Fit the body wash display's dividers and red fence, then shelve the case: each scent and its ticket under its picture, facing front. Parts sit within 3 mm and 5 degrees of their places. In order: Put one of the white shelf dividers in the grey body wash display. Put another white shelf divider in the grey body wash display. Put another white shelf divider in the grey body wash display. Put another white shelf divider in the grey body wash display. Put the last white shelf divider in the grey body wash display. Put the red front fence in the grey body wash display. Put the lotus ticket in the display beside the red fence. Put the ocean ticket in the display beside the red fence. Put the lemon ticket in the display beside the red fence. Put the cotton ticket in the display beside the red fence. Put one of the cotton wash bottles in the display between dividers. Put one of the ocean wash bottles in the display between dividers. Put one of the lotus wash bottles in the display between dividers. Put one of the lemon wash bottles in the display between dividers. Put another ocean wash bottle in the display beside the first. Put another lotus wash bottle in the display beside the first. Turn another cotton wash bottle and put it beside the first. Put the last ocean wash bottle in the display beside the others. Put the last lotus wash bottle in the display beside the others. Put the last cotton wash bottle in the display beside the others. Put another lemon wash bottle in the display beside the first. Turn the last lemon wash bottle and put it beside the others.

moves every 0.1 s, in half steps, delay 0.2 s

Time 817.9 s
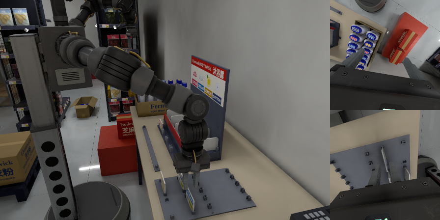C522 R519634396500600500403500478024e467531396 L439544651500600500457500590110e377468658

R500554500
R500550500
R500536500
R499520503
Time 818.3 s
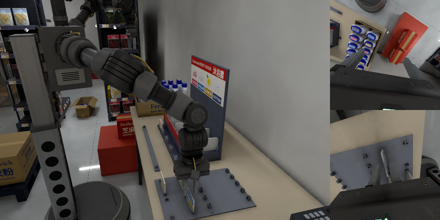C522 R519643396500600500403500478024e470535399 L439544651500600500457500590110e377468658

R498506501
hold
R500498500500500500476
hold
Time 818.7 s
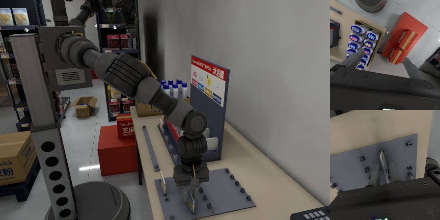C522 R519646397500600500403500478024e471537400 L439544651500600500457500590110e377468658

hold
hold
hold
hold
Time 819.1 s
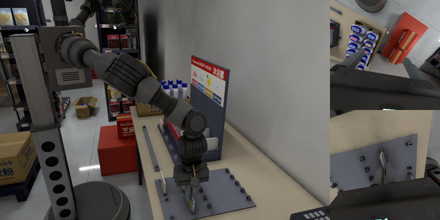C522 R519646397500600500403500477004e471537400 L439544651500600500457500590110e377468658

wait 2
R500482500
R500462500
R500430504
R495410515
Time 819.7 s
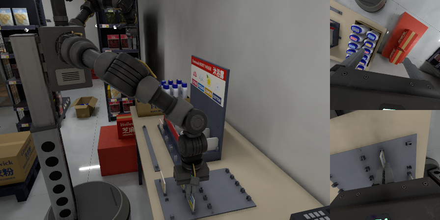C522 R519643397500600500403500478003e470535399 L439544651500600500457500590110e377468658

R487422548
R478450584
R472478608
R473492614
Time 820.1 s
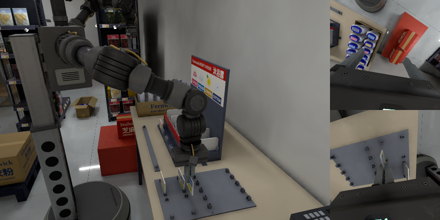C522 R516628408500600500403500478003e464530394 L439544651500600500457500590110e377468658

R472500619
R472502619e535494527
R472500617
R472498617
